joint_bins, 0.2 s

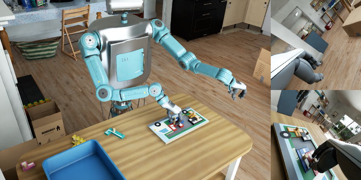R joints 44 4 -50 85 13 -67 26, 543 36 833, 8 5 -100, 89 46 9, 16, tips 15 31 124, 22 62 126, 4 63 126. L joints 60 15 -16 50 -25 -89 66, 634 449 895, -6 22 -97, -33 -92 -19, 25, tips 15 -27 124, 22 -67 125, 4 -67 126. Torso joints 302. Base. Camera 1288 -710 1706, -71 46 -54, 54 84 0

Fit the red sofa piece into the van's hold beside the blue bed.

128 128 128 128 128 128 128 63 128 127 128 128 128 128 128 128 128 128 128 128 128 128 128 128 68 128 128 128 128 128 128 128 128 128 128 128 128 128
